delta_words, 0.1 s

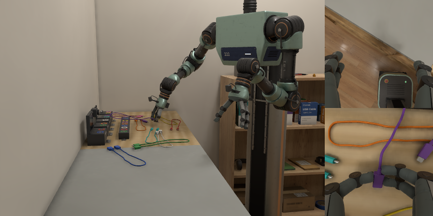R -54 404 1856, -38 92 -8, -20 0 98, 9, tips 0 -15 128, 12 11 129, -12 12 130. L 265 278 1264, -34 91 -23, -56 0 83, 126, tips 0 75 145, 12 -74 147, -12 -74 147. Base. Camera 1228, 0 17 99, 100 1 0

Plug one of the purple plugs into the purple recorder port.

R left 11 up 3 near 10 tipnear 5 ccw 4 tipleft 2 close 9t500519487i500485491m500483490 L right 0 B500500500
